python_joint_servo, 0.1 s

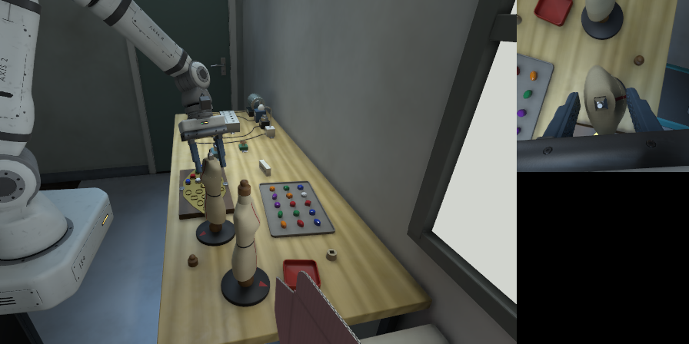R joints -30 14 121 -33 54 -59, 461 117 220, 15 -41 -90, -94 -35 0, 54. Torso joints 560. Base. Camera 490 -572 562, 12 88 -47, 99 -13 1
arm.servo_j([-0.518, 0.250, 2.115, -0.570, 0.939, -1.036])
arm.gripper.move(0.054)
torso.move(0.560)
base.move(0.000, 0.000, 0.000)

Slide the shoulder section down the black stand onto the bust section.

arm.servo_j([-0.517, 0.249, 2.115, -0.570, 0.939, -1.036])
arm.gripper.move(0.059)
